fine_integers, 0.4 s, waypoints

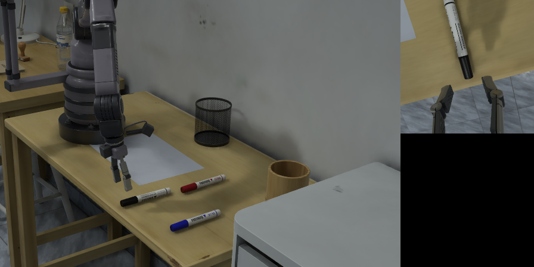R 452 -165 73, 1 17 -99, 100 -3 1, 42. Camera 1698 -910 820, -72 57 -39, 60 80 4
45225,-16497,7275,-21659,-21075,-1903,4204

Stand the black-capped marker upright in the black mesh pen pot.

45274,-16167,1686,-21667,-21073,-1918,4206
